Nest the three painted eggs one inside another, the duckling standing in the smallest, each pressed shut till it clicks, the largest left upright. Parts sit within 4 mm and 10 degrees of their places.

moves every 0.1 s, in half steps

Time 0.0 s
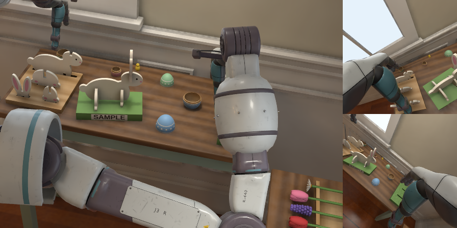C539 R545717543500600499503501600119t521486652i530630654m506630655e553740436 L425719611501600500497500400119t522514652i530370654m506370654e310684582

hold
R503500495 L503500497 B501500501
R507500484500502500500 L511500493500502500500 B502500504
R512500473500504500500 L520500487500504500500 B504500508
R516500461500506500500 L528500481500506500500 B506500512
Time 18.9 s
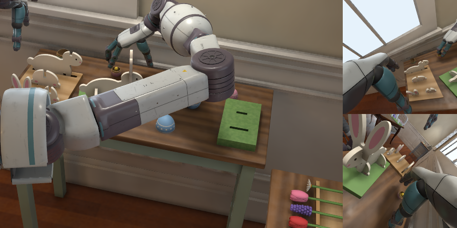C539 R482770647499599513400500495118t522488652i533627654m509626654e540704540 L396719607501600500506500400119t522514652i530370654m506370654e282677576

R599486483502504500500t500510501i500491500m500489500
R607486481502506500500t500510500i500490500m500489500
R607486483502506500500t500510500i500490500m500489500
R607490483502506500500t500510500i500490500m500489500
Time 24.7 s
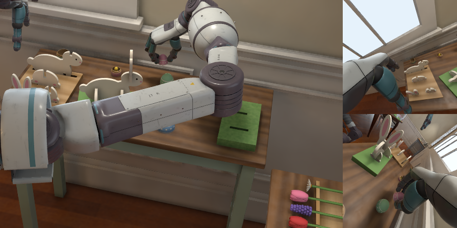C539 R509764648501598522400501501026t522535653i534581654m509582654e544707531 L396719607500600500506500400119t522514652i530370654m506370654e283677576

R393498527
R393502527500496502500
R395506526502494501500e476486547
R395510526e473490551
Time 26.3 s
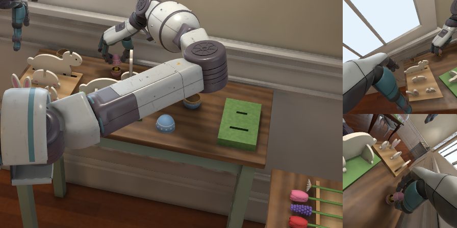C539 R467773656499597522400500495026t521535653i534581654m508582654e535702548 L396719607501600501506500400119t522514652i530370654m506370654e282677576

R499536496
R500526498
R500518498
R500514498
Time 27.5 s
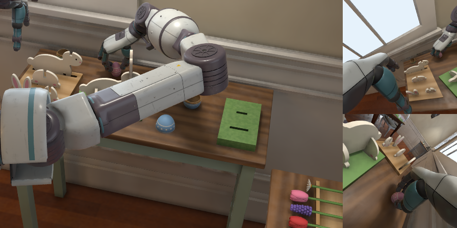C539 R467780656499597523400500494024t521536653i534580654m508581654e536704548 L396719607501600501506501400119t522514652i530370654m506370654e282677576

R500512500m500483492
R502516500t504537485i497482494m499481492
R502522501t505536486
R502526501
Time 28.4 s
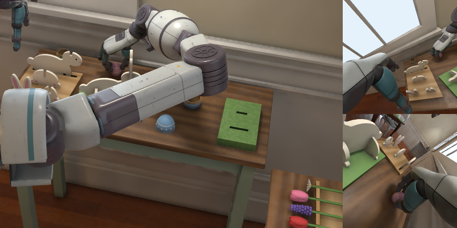C539 R467781655498597524400499495023t520537653i534578654m508581654e536705548 L396718606501600501506501400119t522514652i530370654m506370654e283677576

R502528501t505534487i497484495m500483494
R500514502t504527491i498487497m500487496
R500498502t504521494i498490498m501489497
R500486502t504518495i499492498m501491497
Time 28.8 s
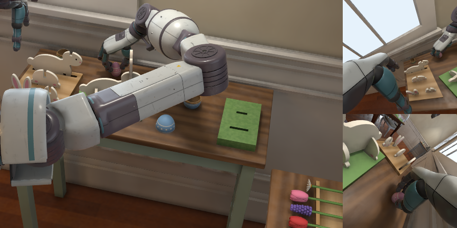C539 R467780655498597523400499494023t520537653i534579655m508581654e536704548 L396719607501600501506501400119t522514652i530370654m506370654e282677576

R497472503t503515496i499493498m501492497
R478458509500502498500t501510498i499495498m500494498
R457450518500506500500t501507499i499496499m500495499
R430452526500510500500t501506499i499497499
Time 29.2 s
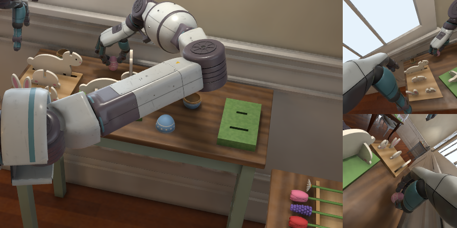C539 R462773657499597523400500496023t521536653i534579654m509581655e534701550 L397719607500600501506501400119t522514652i530370654m506370654e283677576

R413460531500512500500m500496498
R399470534500514500500t500507498
R397478534500516500500
R398486536500518500500t500508498e451474553
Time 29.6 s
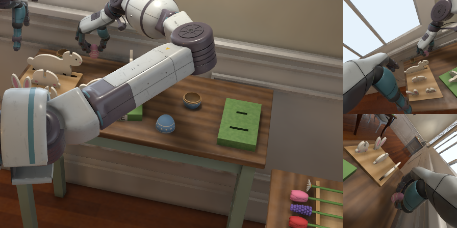C539 R446766663501598522400500505024t521536653i534579654m509581654e525694560 L396719607500600500506500400119t522514652i530370654m506370654e283677576

R398490538502518500500
R398494540502516501500t500509498i499496499
R403494543502512501500
R422496543500510502500
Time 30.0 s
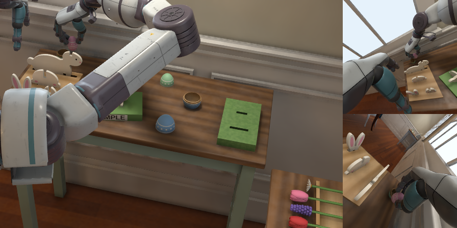C539 R423764673504598522402501518023t520536653i534579654m509582654e513688572 L396719607500600501506500400119t522514652i530370654m506370654e283677576

R443498536t501508498
R472500521502504501500
hold
Rt501507498i500497499
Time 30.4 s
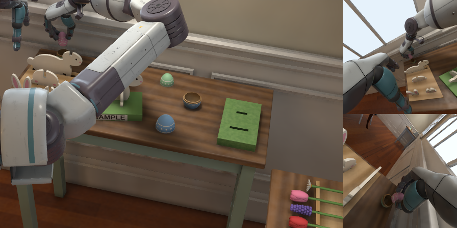C539 R415764678505598522402500521023t520536653i534579654m509582654e506687577 L396719607501600500506500400119t522514652i530370654m506370654e283678576

R502498500t500505499i500498500m500496499
hold
hold
Ri499498499m500497499
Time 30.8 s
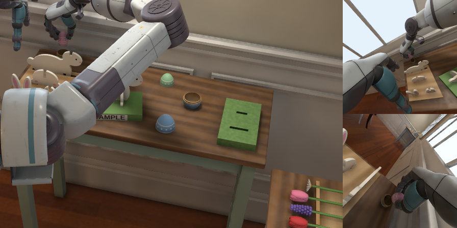C539 R415764678505597522402500521024t520536653i534579655m509581654e506687577 L396719607501600501506500400119t522514652i530370654m506370654e283678576

hold
hold
hold
R497518497
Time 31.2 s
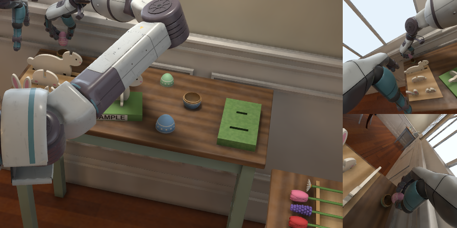C539 R415764678505597522402500521024t520536653i534579654m509581654e506687577 L396719607501600501506500400119t522514652i530370654m506370654e283678576

R497536495
R497548495
R500546498
R500540500
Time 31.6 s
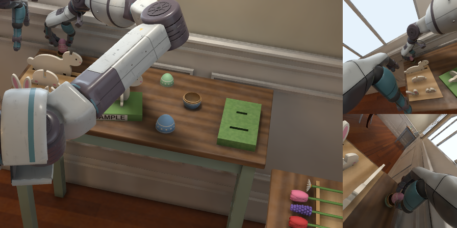C539 R414772677505597522402500521024t520536653i534579654m509581654e506690578 L396719607501600501506500400119t522514652i530370654m506370654e283678576

R500530500
R500522500
R500520500t500504499i500499500
R500514500t500501500m500499500
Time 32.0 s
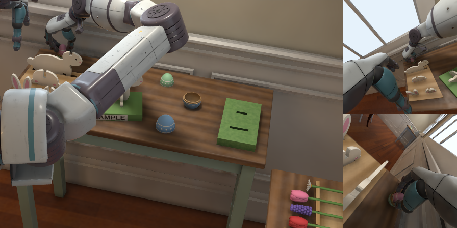C539 R415778677505597522402500521024t520536653i534579654m509581654e506692579 L396719607501600501506501400119t522514652i530370654m506370654e283678576

Rt500499500i500501500m500501500
R500502500
Rt500499500i500501500m500501500
Rt500499500i500502500m500501500
R500500500t500497500i500503500m500503500
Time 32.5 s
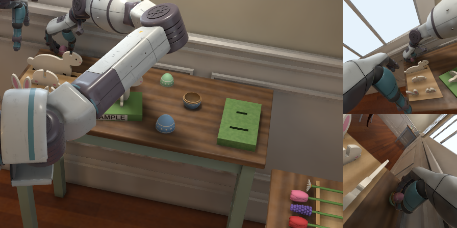C539 R415779677505597522402500521028t520534653i534581654m509583655e506692579 L396719607501600501506500400119t522514652i530370654m506370654e283678576

Rt500496500i500504500m500505500
Ri500504500m500503500
R500496500t501499500i500502500m500500499
R500474500t501497500i500504500m500502500
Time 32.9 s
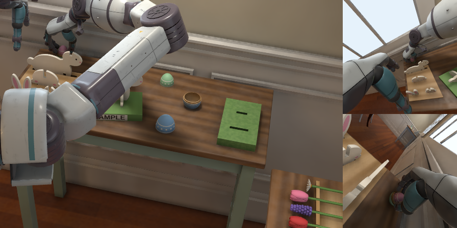C539 R415778677505597522402500521035t520530653i534585654m509587654e506692579 L396719607501600500506500400119t522514652i530370654m506370654e283678576

R504452499t501494500i500507500m500506500
R519440494t501490500i500510500m500509500
R542446486498500500500
R571456479496502501500
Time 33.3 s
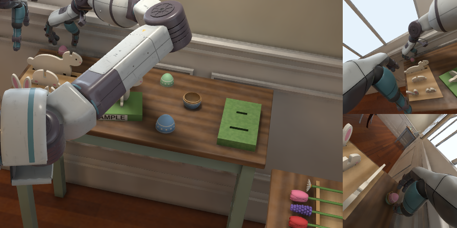C539 R418768676504597522402500521052t521522653i534595655m509595654e510689575 L396719607501600500506500400119t522514652i530370654m506370654e282678576

R595470474
R606482471496502501500
R610490468496502501500
R610494468496504499500
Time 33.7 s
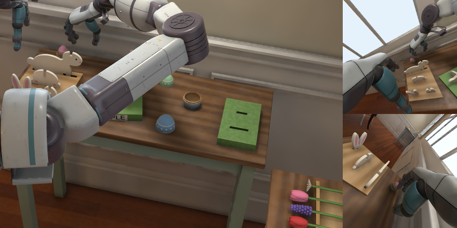C539 R439763670504598520403499522055t521520653i534596655m509596654e523691563 L396719607501600501506500400119t522514652i530370654m506370654e282678576

R610496468496504499500
R610500468494502499500
R610502470494502501500
R610506470494504501500
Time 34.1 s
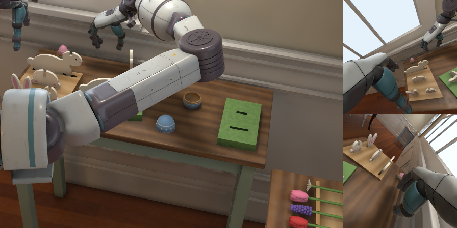C539 R462762663504598517403499524055t521520653i534596655m509596654e533696550 L396719607501600501506501400119t522514652i530370654m506370654e282678576

R610508470
R610508468496504499500
R608510469496504499500
R608514469496504499500
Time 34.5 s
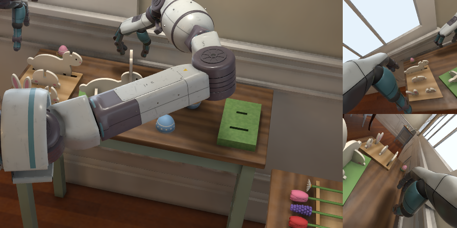C539 R485764656504599515404499527055t521520653i534596655m509596654e541702538 L396719607501600501506501400119t522514652i530370654m506370654e282678576

R610518470496502499500
R608522471496502499500
R600526473496502499500
R579532478
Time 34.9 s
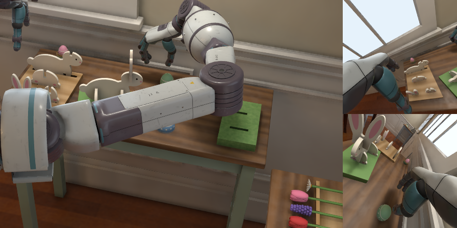C539 R507768650503599513404500528055t521520653i534596655m509596654e545707529 L396719607501600501506501400119t522514652i530370654m506370654e282678576

R552534486498502500500
R525522492
R508508498
R500500500
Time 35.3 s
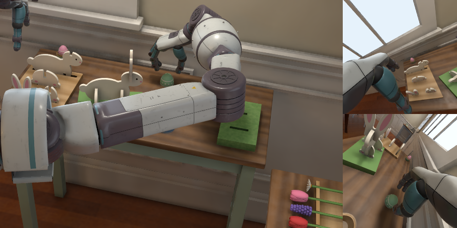C539 R514773648503599512404499529055t521520653i534596655m509596654e546709527 L396719607501600501506500400119t522514652i530370654m506370654e283678576

hold
R500504500
R500518500
R500536500
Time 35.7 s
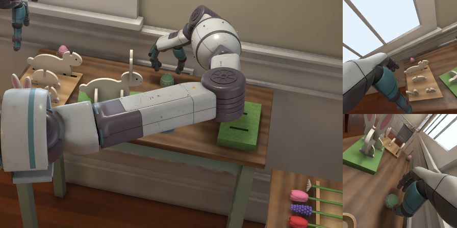C539 R514774647503599512404500529055t521520653i534596655m509596654e546709527 L396719607501600501506500400119t522514652i530370654m506370654e283678576

R500546502
R500548502
R500540500500500498500
R502528500
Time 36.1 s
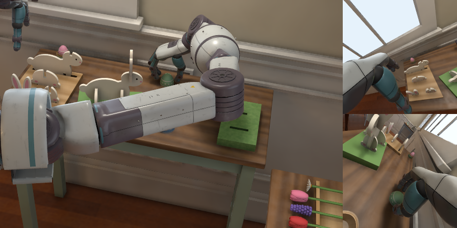C539 R514784648504599511404500529055t521520653i534596655m509596654e546710529 L396719607501600501506500400119t522514652i530370654m506370654e283678576

R500514500
hold
hold
hold
R500500500t500505500i500497500m500497500
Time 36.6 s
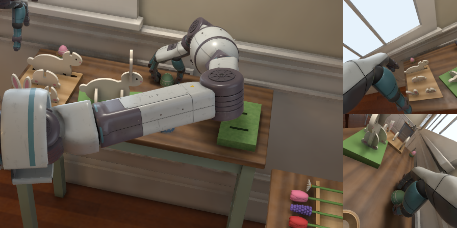C539 R514786648504599511404501529055t521520653i534596655m509596654e546710529 L396719607501600501506500400119t522514652i530370654m506370654e283678576

Rt500506500i500495500m500496500
Rt500506500i500495500m500496500
Rt500504500i500495500m500496500
Rt500504500i500495500m500496500
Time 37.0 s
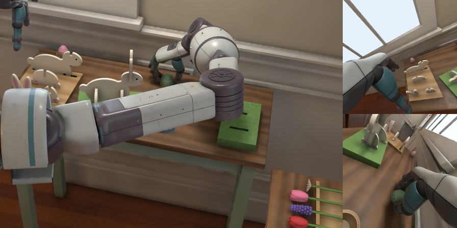C539 R514786648504599511404501529043t522526653i534590655m509590654e546710529 L396719607501600501506500400119t522514652i530370654m506370654e283678576

Rt500499500i499500500m500496500
Ri500501500m500499500
Rt500503500i500498500
Rt500508499i500495500m500499500
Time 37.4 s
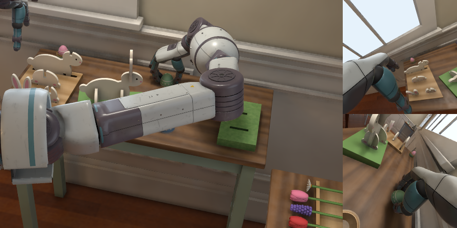C539 R514786648504599511404501529042t522526653i534589655m509589654e546710529 L396719607501600501506500400119t522514652i530370654m506370654e283678576

Rt501511498i499494499m500497499
hold
Ri499494499m500495499
Rt501509499
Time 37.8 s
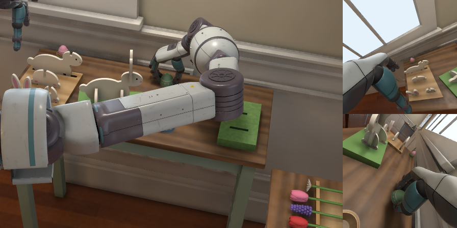C539 R514786648504599511404501529040t522528653i533589655m509588654e546710529 L396719607501600501506500400119t522514652i530370654m506370654e283678576

hold
hold
hold
R500486500
R496466501
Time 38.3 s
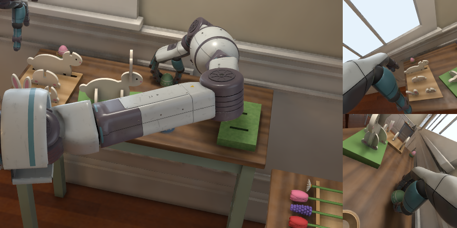C539 R514785648504599511404501529040t522527653i533588655m509588654e546710529 L396719607501600500506500400119t522514652i530370654m506370654e283678576

R479440505
R457424510
R432420518
R414430520
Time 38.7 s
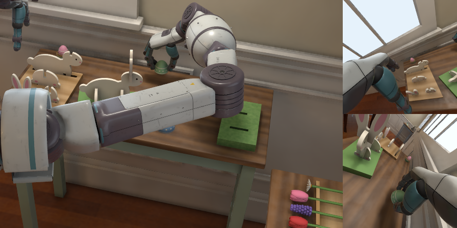C539 R506770650504599512404501529040t522527653i533588655m509588654e545706530 L396719607501600501506500400119t522514652i530370654m506370654e283678576

R400444521e483474535
R394454522e480478539
R392468521e477472542
R390476523e472468548
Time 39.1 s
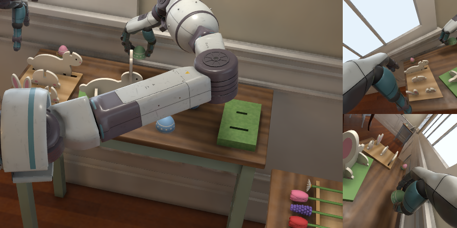C539 R485761654505599511404501529040t522527653i533588655m509588654e541701538 L396719607500600500506500400119t522514652i530370654m506370654e283677576

R387480524
R387488524
R387494528
R388500530
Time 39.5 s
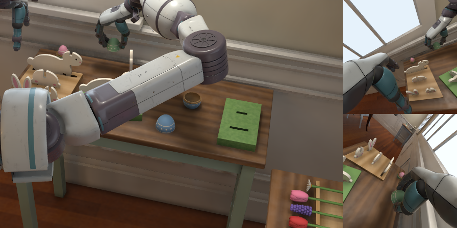C539 R461758660505599511404501529040t522527653i533588655m509588654e533693549 L396719607500600500506500400119t522514652i530370654m506370654e283677576

R388506532
R389510536
R392514539
R393520543
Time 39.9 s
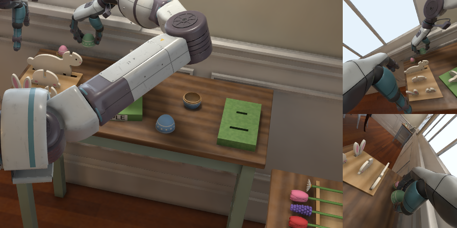C539 R438759667505599511404501529040t522527653i533588655m509588654e521687563 L396719607500600500506500400119t522514652i530370654m506370654e283677576

R399524550
R406530555
R426532554
R451530546
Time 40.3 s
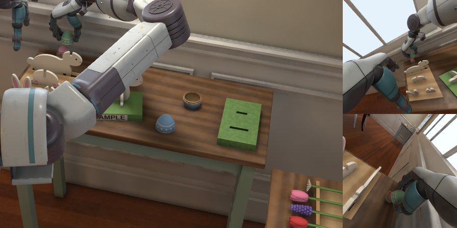C539 R418765677505599510404501529040t522527653i533588655m509588654e506687578 L396719607500600500506500400119t522514652i530370654m506370654e283677576

R478518530502500501500
R494506512
hold
hold
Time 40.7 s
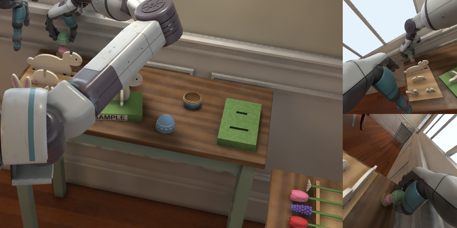C539 R416767681504599511404501529040t522527653i533588655m509588654e502688581 L397719607500600501506500400119t522514652i530370654m506370654e283677576

R499512488
R497528480
R498540482500500502500
R500542490
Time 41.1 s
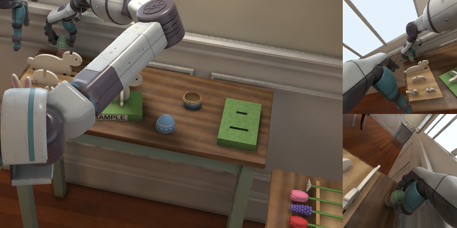C539 R415772678504599512404500529040t522527653i533588655m509588654e504690580 L396719607501600501506500400119t522514652i530370654m506370654e282677576

R499538496t500510498
R500528500
R500520500
R500516500
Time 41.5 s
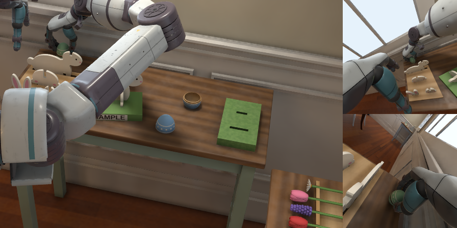C539 R415778678503599512404500529040t521528653i533588655m509588654e504693581 L396719607501600500506500400119t522514652i530370654m506370654e282677576

hold
R500504500
hold
hold
R500506500t501513497i500493498m500494498
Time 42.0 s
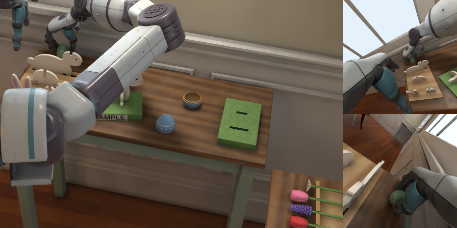C539 R415779678503599512404500529040t521528653i533588655m509588654e504693581 L396719607501600501506501400119t522514652i530370654m506370654e282677576

R500508500t502525494i499487497m500489496
R500512500t504538488i498480495m499482494
R500516500t504539487m499482494
R502522500t504539487
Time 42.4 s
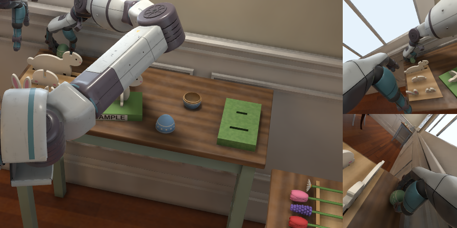C539 R415779678503599512404499529038t521529653i534587654m508587654e504693581 L396719606501600501506501400119t522514652i530370654m506370654e283677576

R502526501
R502530501t505539487
R500532502
hold
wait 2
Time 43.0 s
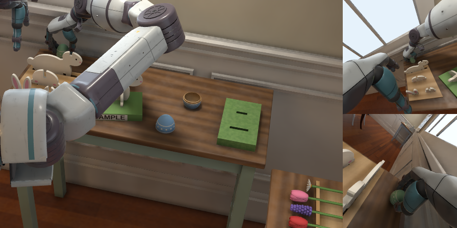C539 R415780678503599513404499529038t520529653i534587655m508587654e504694581 L396718606501600501506501400119t522514652i530370654m506370654e283677576

R502516500t504533490i498483496m500485495
R502502500t503526493i498487497m500488497
R502488501t503521496i498489498m500491498
R505474497t502518496i499491498m500492498
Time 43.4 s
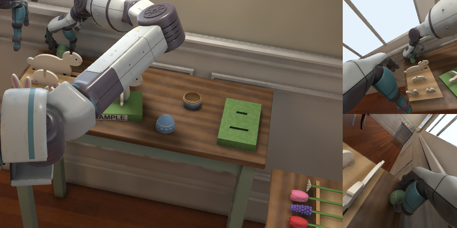C539 R415779678503599512404500529039t521528653i534588655m508588654e504693581 L396719607501600500506500400119t522514652i530370654m506370654e282677576

R519454483t502515497i499492498m500493498
R537444467500502500500t501514497m500494498
R561444453500508500500t501513497i499493498
R580452448500514500500t501512498i499493499m500495498
